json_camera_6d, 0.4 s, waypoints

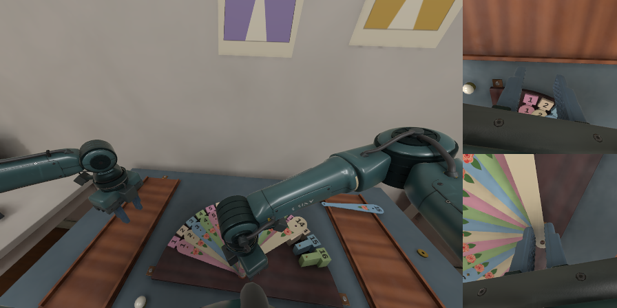R 42 270 395, 16 76 62, 48 49 -73, 14. L -302 177 468, 0 83 56, 31 -53 79, 38. Base. Camera 534, 0 -83 -56
{"right": {"position": [0.042, 0.270, 0.395], "rotation": [0.864, -0.416, 0.283, 0.476, 0.492, -0.729], "gripper": 0.014}, "left": {"position": [-0.302, 0.177, 0.468], "rotation": [-0.951, -0.168, 0.258, 0.308, -0.531, 0.789], "gripper": 0.038}, "base": [0.000, 0.000, 0.000]}

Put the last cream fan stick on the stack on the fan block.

{"right": {"position": [0.042, 0.273, 0.397], "rotation": [0.864, -0.415, 0.283, 0.476, 0.493, -0.728], "gripper": 0.000}, "left": {"position": [-0.302, 0.177, 0.468], "rotation": [-0.951, -0.168, 0.258, 0.308, -0.532, 0.789], "gripper": 0.038}, "base": [0.000, 0.000, 0.000]}
